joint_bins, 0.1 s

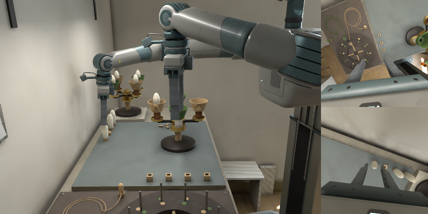R joints 90 13 -95 43 -89 82 -149, 829 -157 117, 8 0 -100, 0 -100 0, 49. L joints 103 49 -84 100 -79 104 -148, 594 300 294, 0 0 -100, -37 -93 0, 70. Torso joints 741. Base. Camera 760 1056 564, -15 -94 -31, -99 16 -3

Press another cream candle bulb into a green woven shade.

126 128 127 128 127 126 128 98 128 128 128 128 128 128 128 139 128 128 128 128
